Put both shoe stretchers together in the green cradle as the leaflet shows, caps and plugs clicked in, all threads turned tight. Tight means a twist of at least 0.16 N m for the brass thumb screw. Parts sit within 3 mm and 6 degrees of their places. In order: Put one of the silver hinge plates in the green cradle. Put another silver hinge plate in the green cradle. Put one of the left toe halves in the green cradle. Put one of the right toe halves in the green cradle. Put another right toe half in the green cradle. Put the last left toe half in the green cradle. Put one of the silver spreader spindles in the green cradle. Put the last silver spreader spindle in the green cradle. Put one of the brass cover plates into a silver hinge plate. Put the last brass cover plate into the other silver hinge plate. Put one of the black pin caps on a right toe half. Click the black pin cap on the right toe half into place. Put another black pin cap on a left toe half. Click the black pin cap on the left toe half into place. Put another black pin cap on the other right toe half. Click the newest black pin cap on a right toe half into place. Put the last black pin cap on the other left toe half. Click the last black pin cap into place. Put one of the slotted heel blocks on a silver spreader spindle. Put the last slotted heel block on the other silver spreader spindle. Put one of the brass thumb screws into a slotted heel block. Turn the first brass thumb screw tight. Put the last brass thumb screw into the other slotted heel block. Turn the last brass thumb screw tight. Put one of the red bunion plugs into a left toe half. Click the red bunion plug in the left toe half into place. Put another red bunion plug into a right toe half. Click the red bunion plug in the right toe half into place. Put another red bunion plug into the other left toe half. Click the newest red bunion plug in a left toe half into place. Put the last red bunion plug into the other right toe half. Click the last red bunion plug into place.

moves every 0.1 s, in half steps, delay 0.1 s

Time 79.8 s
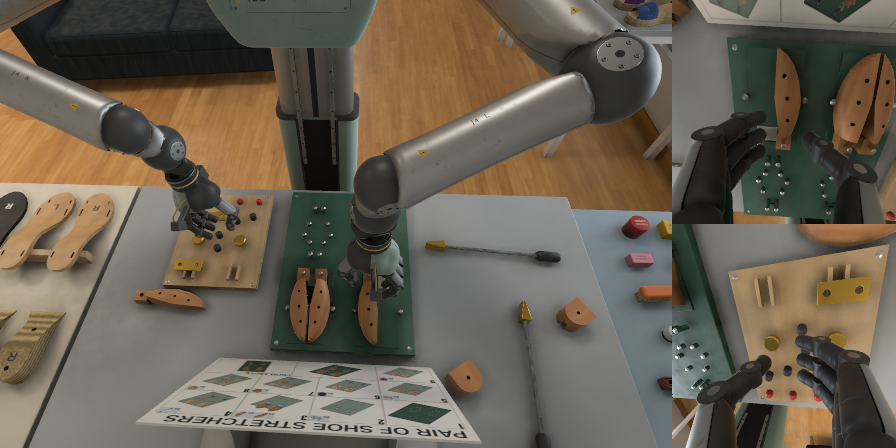C556 R432679370517599499402517508028t500476645i523522646m500522646r477522646e355572377 L512676332502600497400502507040t500530645i523472647m500472647r477472647e578574348

B492542500
B490552500
B489555500
B489553501
B491546500
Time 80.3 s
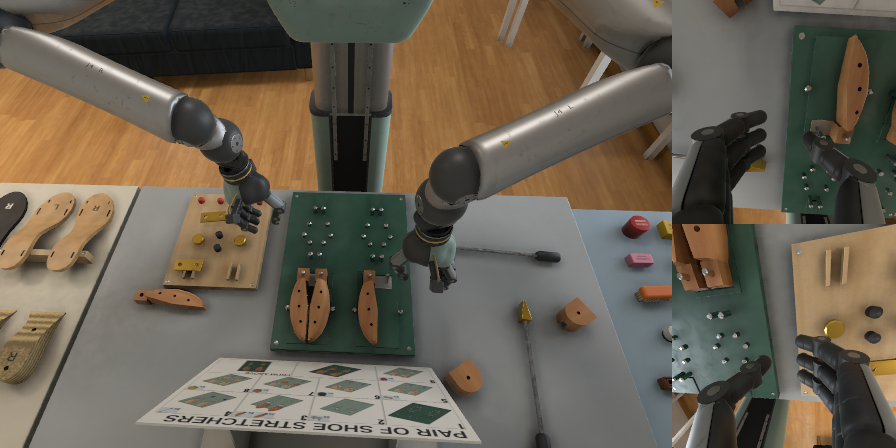C556 R461678374516599498402516508028t500476645i523522646m500522646r477522646e383572381 L542677337501600497400501507040t500530645i523472647m500472647r477472647e605574352

B493536500
B496522500
hold
hold
hold
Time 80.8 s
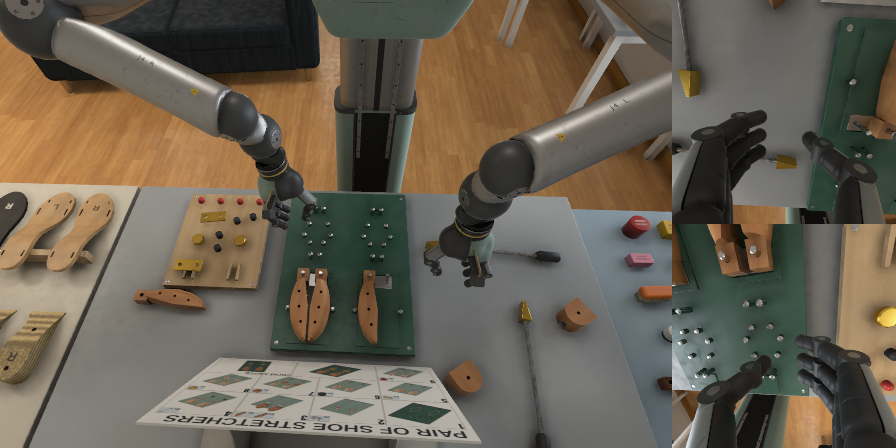C556 R471679375516599499402516508028t500476645i523522646m500522646r477522646e393572383 L551677338501600497400501507040t500530645i523472647m500472647r477472647e615574353

hold
hold
hold
hold
hold
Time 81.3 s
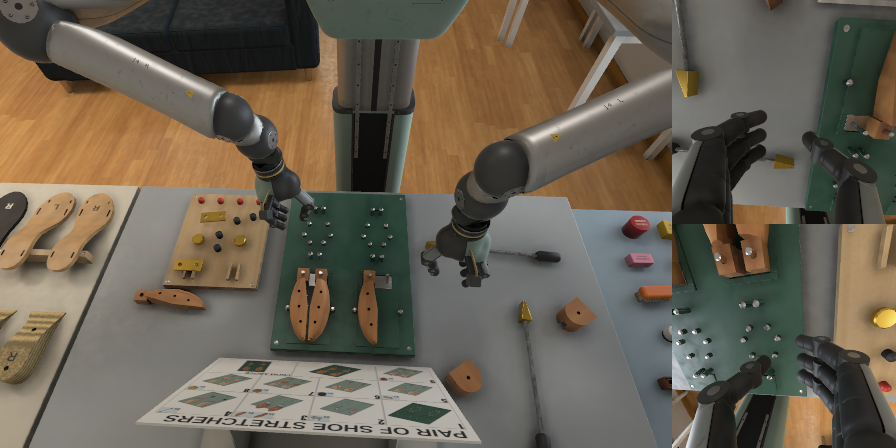C556 R471679376516599499402516508028t500476645i523522646m500522646r477522646e393572382 L551677338501600497400501507040t500530645i523472647m500472647r477472647e615574353

hold
hold
R485498494502510500500t500497500i500504500m500503500r500503500
R468496484502520502500t500493500i500507500m500507500r500507500
R442496469504536503500t500491500i500509500m500508500r500509500
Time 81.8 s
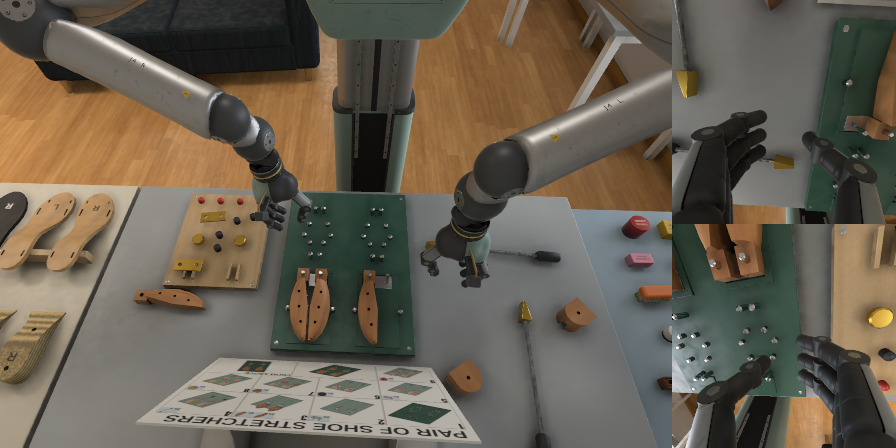C556 R467679374516599498403516516032t500474645i523525646m500525646r477524646e391572385 L551677338501600497400501507040t500530645i523472647m500472647r477472647e615574353

R420496455509550505500
R403494447509560505500
R394494443509566505500
R392494441509568507500m500501500e480480531
R392494439507568507500
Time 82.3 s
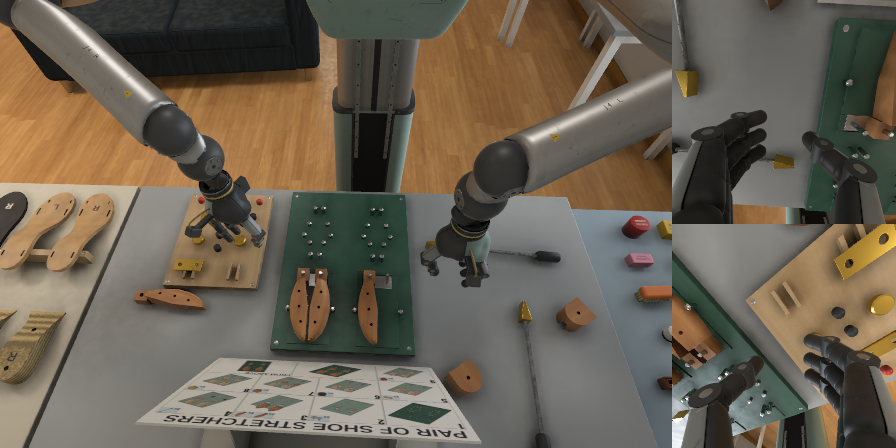C556 R440678359511599500426508567045t500467645i523531646m500530646r477531646e383567397 L551677338501600497400501507040t500530645i523472647m500472647r477472647e615574353

R394494441505568507500
R394494441505568507500
R394494443505566507500
R398494442503566508500
R407502449501560508500
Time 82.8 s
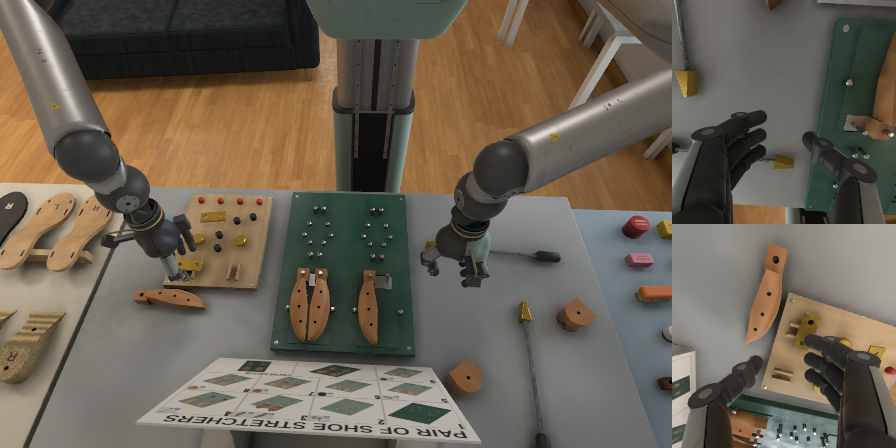C556 R410677342504600500482500598046t500467645i523531646m500531646r477531646e381566399 L551677338501600497400501507040t500530645i523472647m500472647r477472647e615574353

R426514459501548506500e515504472
R453524476500530504500
R485524490499512504500
R498516502
R502504502
